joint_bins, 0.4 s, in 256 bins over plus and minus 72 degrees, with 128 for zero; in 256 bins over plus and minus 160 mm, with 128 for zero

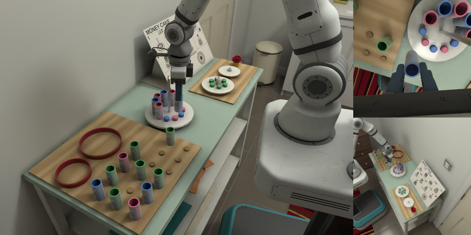R joints 10 22 128 1 28 -26, 481 -70 920, 0 1 -100, 25 -97 -1, 27. Torso joints 530. Base. Camera 237 690 1447, 25 -75 -62, -95 -32 0

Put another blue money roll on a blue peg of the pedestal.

147 135 115 128 134 109 57 128 128 128 128
